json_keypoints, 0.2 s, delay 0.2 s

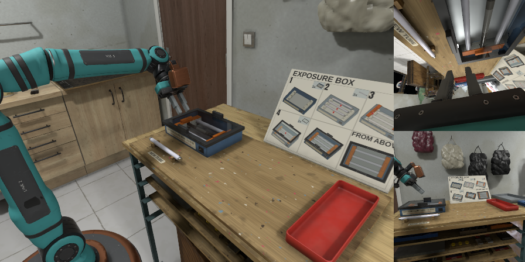R 454 -356 161, -32 -59 -74, 88 -47 -1, 25. Base. Camera -295 -733 498, 82 35 -46, 37 -93 -6
{"arm": {"points": [492.5, -285.2, 250.4, 434.6, -345.3, 161.3, 474.3, -366.4, 161.0]}, "base": [0.0, 0.0, 0.000]}

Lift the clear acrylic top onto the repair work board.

{"arm": {"points": [492.2, -281.9, 232.1, 433.7, -341.5, 143.0, 473.2, -362.9, 142.7]}}
